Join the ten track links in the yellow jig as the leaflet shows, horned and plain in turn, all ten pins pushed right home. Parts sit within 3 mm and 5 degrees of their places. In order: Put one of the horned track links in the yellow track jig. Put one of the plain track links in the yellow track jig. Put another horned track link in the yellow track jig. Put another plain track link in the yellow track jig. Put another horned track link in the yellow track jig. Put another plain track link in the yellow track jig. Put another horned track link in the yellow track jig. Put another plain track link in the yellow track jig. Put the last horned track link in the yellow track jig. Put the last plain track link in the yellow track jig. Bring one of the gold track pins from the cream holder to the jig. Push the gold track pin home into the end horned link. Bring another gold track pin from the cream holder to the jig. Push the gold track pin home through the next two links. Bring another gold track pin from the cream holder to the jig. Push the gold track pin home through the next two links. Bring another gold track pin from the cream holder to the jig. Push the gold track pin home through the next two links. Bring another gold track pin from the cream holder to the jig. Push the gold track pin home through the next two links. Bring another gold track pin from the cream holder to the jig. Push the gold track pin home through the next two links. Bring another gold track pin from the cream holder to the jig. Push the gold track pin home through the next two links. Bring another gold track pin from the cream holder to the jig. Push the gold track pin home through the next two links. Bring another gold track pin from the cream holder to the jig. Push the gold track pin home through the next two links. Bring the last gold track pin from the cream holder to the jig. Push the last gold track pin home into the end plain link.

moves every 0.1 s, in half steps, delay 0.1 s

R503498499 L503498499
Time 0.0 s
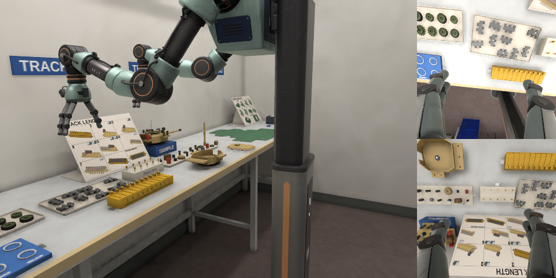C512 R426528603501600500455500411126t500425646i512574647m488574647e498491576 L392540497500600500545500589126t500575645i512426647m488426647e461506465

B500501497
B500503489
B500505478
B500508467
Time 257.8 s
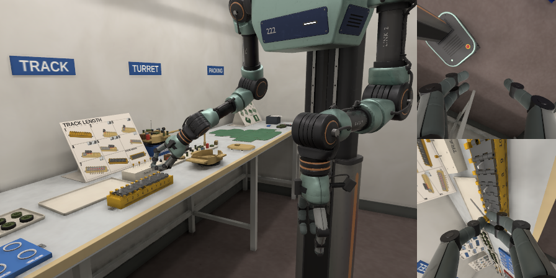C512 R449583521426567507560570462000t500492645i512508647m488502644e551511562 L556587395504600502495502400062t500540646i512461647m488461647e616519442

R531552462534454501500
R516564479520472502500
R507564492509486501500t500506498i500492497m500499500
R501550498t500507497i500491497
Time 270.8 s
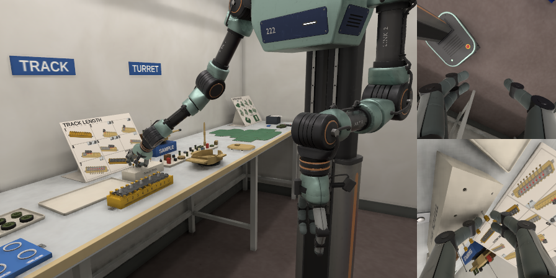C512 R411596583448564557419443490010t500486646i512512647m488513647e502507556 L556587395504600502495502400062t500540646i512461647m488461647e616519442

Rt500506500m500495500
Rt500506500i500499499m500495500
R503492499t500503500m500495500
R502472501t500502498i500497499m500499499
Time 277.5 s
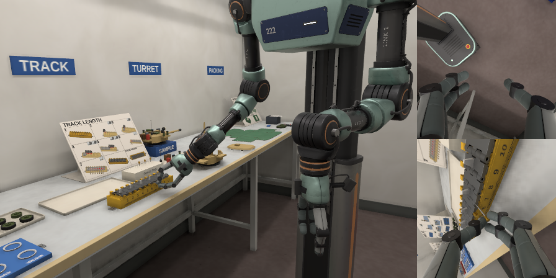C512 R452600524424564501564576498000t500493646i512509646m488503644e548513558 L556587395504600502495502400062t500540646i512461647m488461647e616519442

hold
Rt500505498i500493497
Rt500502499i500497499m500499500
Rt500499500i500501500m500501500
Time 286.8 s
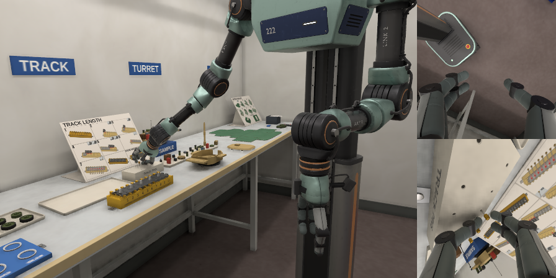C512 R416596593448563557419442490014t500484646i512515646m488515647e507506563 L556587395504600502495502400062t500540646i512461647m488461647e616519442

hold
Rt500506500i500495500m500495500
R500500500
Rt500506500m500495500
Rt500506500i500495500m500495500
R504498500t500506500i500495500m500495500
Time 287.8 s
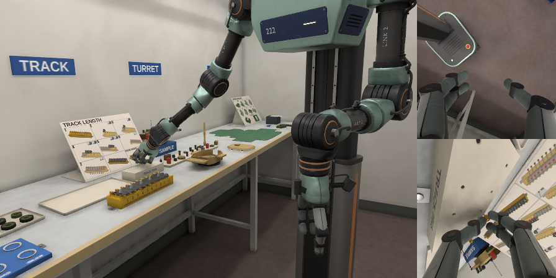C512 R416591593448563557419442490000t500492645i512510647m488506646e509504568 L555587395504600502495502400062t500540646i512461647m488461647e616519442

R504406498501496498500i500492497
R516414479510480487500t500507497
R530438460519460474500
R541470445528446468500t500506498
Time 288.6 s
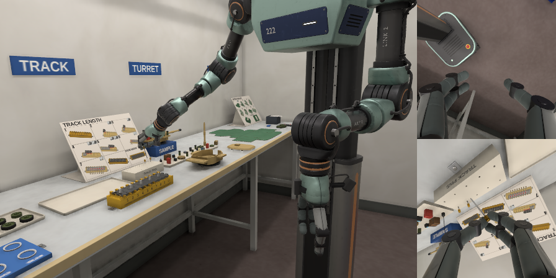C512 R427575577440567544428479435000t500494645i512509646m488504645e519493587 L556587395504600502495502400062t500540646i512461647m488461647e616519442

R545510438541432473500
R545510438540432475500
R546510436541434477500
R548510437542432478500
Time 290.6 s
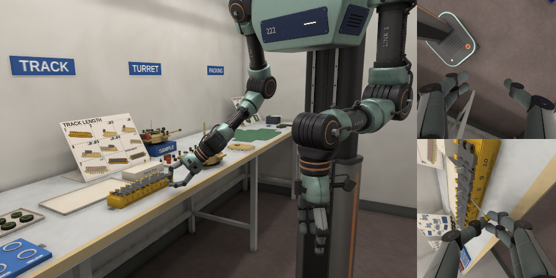C512 R461600525425566499566575498000t500493645i512509646m488504645e555510561 L556587395504600502495502400062t500540646i512461647m488461647e616519442

Rt500502499
Ri500496498
hold
hold
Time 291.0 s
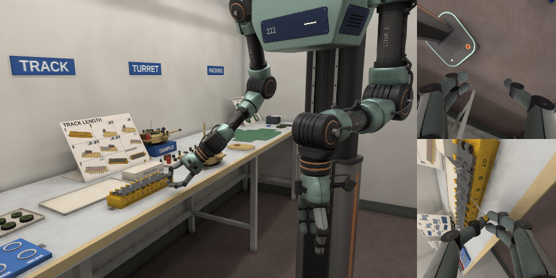C512 R462600525425566499566575498000t500492645i512509646m488505645e555510561 L556587395504600502495502400062t500540646i512461647m488461647e616519442

hold
hold
hold
R499500502
hold
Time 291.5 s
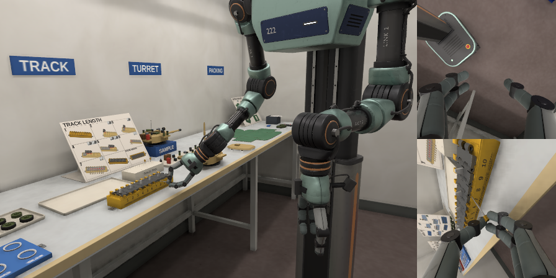C512 R461601525425566499566575498000t500492645i512509646m488505645e555510561 L556587395504600502495502400062t500540646i512461647m488461647e616519442

hold
hold
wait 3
R502500501505494507500
R501504503508490514500
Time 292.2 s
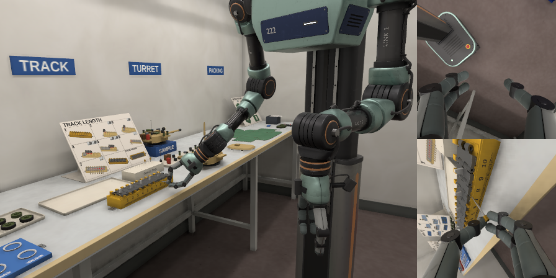C512 R461601525425566499566575498000t500492645i512509646m488505645e555510561 L556587395504600502495502400062t500540646i512461647m488461647e616519442

R500504504507490511500
R496500502
R495500504501498503500
R495500504
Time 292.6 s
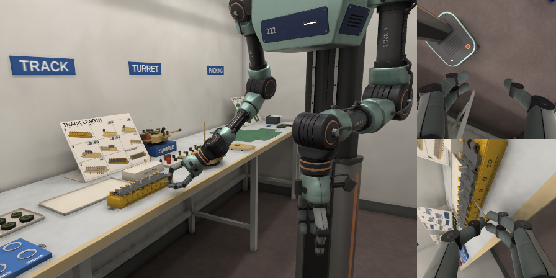C512 R460601526420560497560580505000t500492645i512509646m488505645e554511560 L556587395504600502495502400062t500540646i512461647m488461647e616519442

R495498504
R495498504
hold
hold
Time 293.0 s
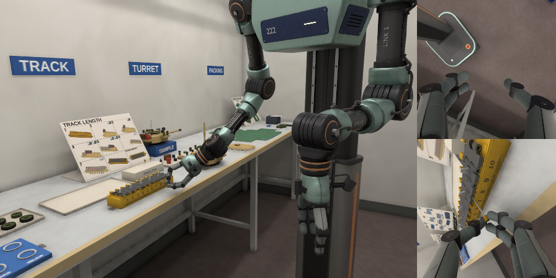C512 R459601527420560497560580505000t500492645i512509646m488505645e554511561 L556587395504600502495502400062t500540646i512461647m488461647e616519442

R500498500
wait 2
R495498504
R486498508
R482500511
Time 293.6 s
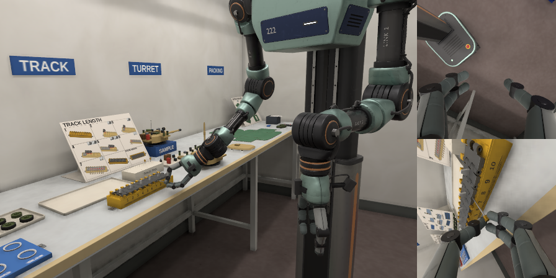C512 R458601528420560497560580505000t500492645i512509646m488505645e552511561 L556587395504600502495502400062t500540646i512461647m488461647e616519442

R484500512
R488498509
hold
R499498502
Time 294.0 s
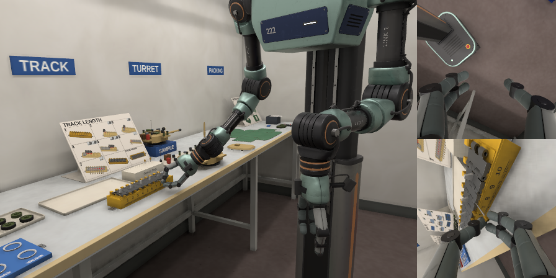C512 R455601529420560497560580505000t500492645i512509646m488505645e550511562 L556587395504600502495502400062t500540646i512461647m488461647e616519442

hold
hold
hold
Rt500502499i500498499
Rt500499500i500499500
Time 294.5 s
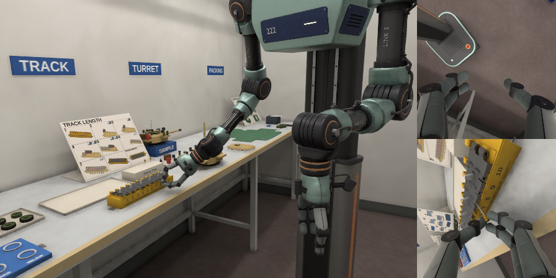C512 R455601529420560497560580505000t500493645i512509646m488505645e550511562 L556587395504600502495502400062t500540646i512461647m488461647e616519442

Rt500498500i500501500m500502500
Rt500497500i500503500m500503500
Rt500496500i500504500m500505500
Rt500493500i500506500m500506501
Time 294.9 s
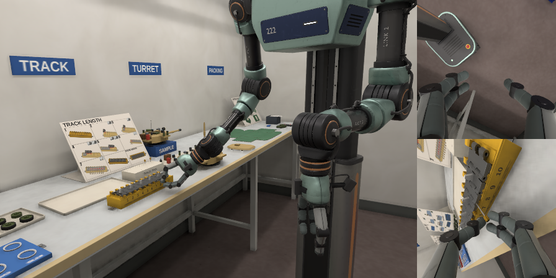C512 R455601529420560497560580505004t500489645i512512646m488508645e550511562 L556587395504600502495502400062t500540646i512461647m488461647e616519442

Ri500504500m500506501
Ri500502500m500505501
hold
hold
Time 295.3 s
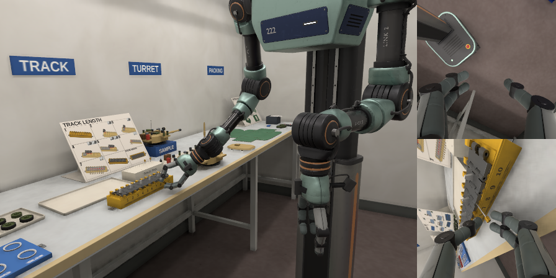C512 R455601529420560497560580505014t500484645i512515646m488514646e550511562 L556587395504600502495502400062t500540646i512461647m488461647e616519442

R507500495504498500500
R518500489509494501500
R524496482523482500500
R520492477541470501500
R513490477554460503500
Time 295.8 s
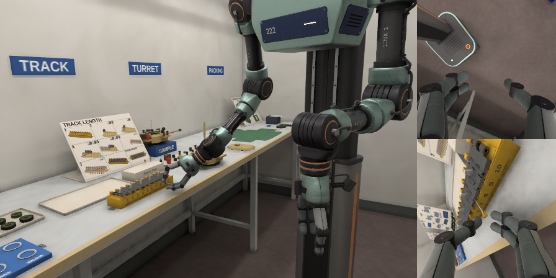C512 R458601527421561497559578520014t500484645i512515646m488514646e553511560 L556587395504600502495502400062t500540646i512461647m488461647e616519442

R505494484558456503500
R502496492546466501500m500501500
R500498496523482500500
hold
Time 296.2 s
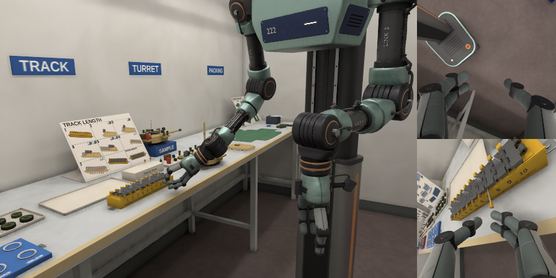C512 R459600524420561498548565560014t500484645i512515646m488515646e554511559 L556587395504600502495502400062t500540646i512461647m488461647e616519442

hold
hold
hold
R496500502499500502500
R490500506
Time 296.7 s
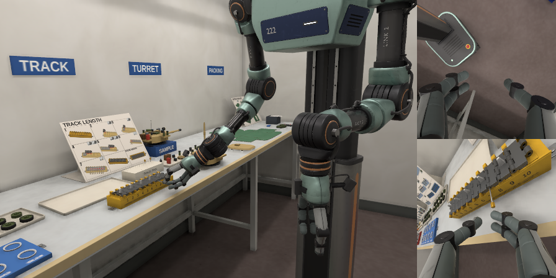C512 R459600524420560497547565560014t500484645i512515646m488515646e554511559 L556587395504600502495502400062t500540646i512461647m488461647e616519442

R486498508
R488498509
R489496512
R486494513i500500501
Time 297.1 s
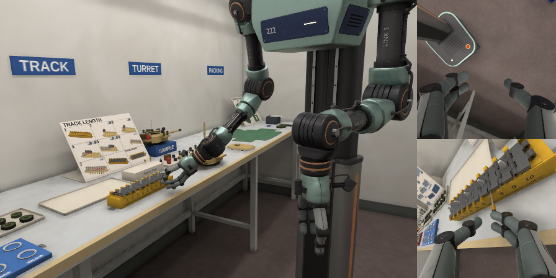C512 R456600526420560497547565560014t500484645i512514646m488515646e552511560 L556587395504600502495502400062t500540646i512461647m488461647e616519442

R480496514
R480498514
R478498515
R475498516i500503502
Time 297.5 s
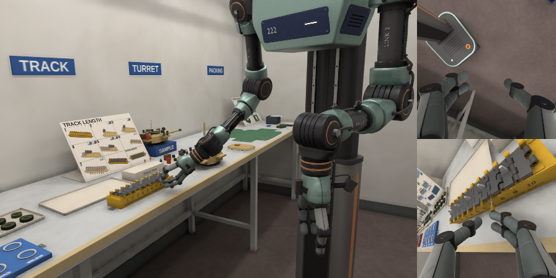C512 R453600528420560498547565560014t500484645i512515647m488515646e549511562 L556587395503600502495502400062t500540646i512461647m488461647e616519442

R481500512
R484498512
R488496509
R492496507
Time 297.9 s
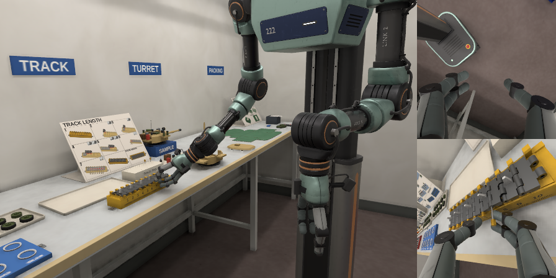C512 R449600530420560497547565560015t500484645i512516647m488515646e546511563 L556587395504600502495502400062t500540646i512461647m488461647e616519442

R495498504
Ri500499499
hold
hold
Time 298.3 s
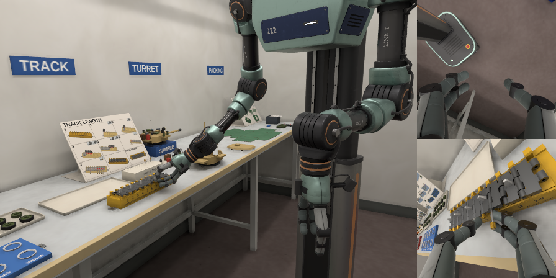C512 R449600530420560498547565560014t500484645i512515647m488515646e546511563 L556587395504600502495502400062t500540646i512461647m488461647e616519442

R510502494
R521504487
R532504481
R537500480
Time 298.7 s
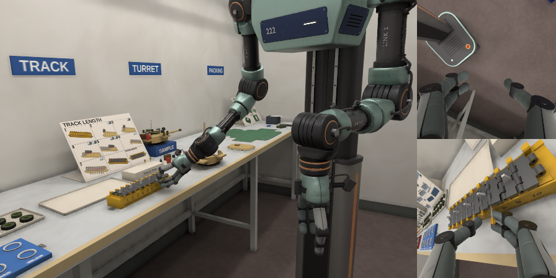C512 R453601528420560497547565560014t500484645i512515647m488515646e548512561 L556587395504600502495502400062t500540646i512461647m488461647e616519442

R537498480i500499500
R534498480
R524498486
R514498492
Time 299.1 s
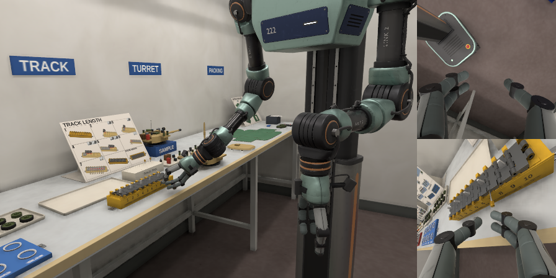C512 R459600524420560498547565560014t500484645i512515646m488515646e554512559 L556587395504600502495502400062t500540646i512461647m488461647e616519442

hold
R503500499
hold
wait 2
R493496505
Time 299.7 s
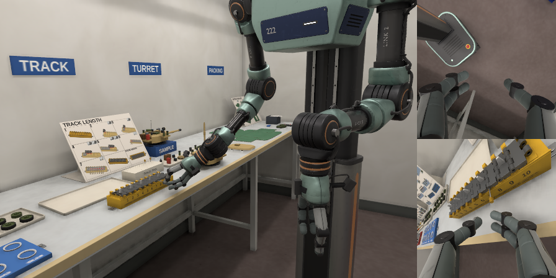C512 R459601524420560497547565560014t500484645i512515646m488515646e554512559 L556587395504600502495502400062t500540646i512461647m488461647e616519442

R487494511
R484494512
R488496509
R489498507
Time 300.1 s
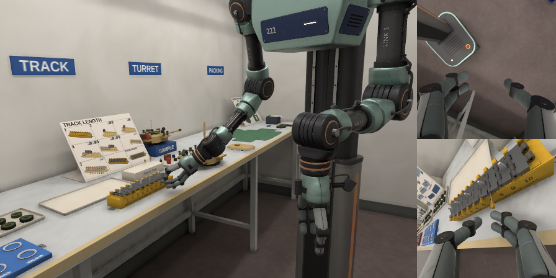C512 R456600526420560497547565560014t500484645i512515646m488515646e552511560 L556587395504600502495502400062t500540646i512461647m488461647e616519442

R489498507
R488498509
R481498512i500501501
R478498515i500502501
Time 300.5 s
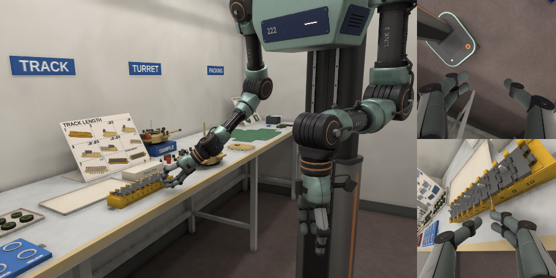C512 R455600527420560497547565560013t500484645i512513645m488515646e551511561 L556587395503600502495502400062t500540646i512461647m488461647e616519442

R472498516
R475500516
R478500515i500503502
R481498512
